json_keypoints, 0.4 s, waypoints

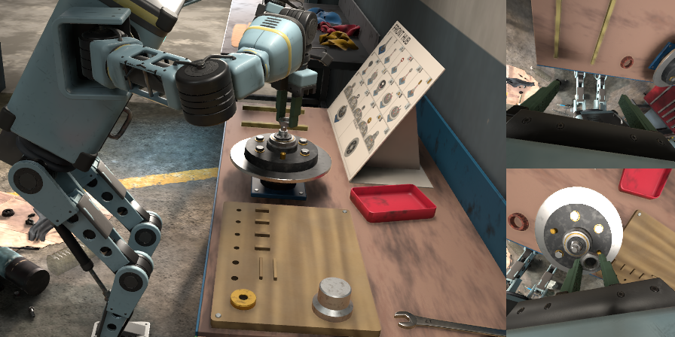R 469 -248 172, 0 0 -100, 64 -77 0, 31. L 419 226 209, -24 -27 -93, 5 -96 27, 110. Base. Camera 346 -1474 654, 4 89 -45, 100 -1 7
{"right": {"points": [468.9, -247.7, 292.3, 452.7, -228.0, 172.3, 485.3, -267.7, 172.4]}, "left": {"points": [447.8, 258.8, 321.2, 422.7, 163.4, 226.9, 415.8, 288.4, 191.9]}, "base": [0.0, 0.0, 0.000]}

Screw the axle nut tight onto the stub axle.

{"right": {"points": [466.6, -214.0, 283.3, 459.5, -206.7, 163.3, 474.7, -220.0, 163.3]}, "base": [0.0, -0.1, 0.000]}
